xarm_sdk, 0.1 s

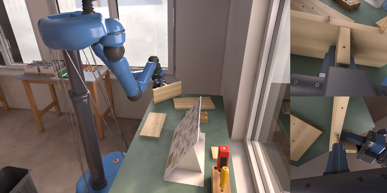R 524 53 967, 36 14 -92, -38 92 -1, 0. L 578 81 868, 6 -91 -42, -100 -7 0, 19. Base. Camera -265 -1304 1648, 38 81 -46, 89 -45 -6
right.set_servo_cartesian([524.3, 52.9, 966.6, -179.5, 23.0, -157.4])
right.set_gripper_position(0)
left.set_servo_cartesian([577.9, 81.2, 868.5, 179.7, -65.2, -85.8])
left.set_gripper_position(168)
base.move(0.0, 0.0, 0.0)

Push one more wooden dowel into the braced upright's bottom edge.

right.set_servo_cartesian([524.6, 52.9, 961.0, -179.5, 23.0, -157.4])
left.set_servo_cartesian([578.0, 81.1, 868.2, 180.0, -65.1, -86.1])
left.set_gripper_position(0)
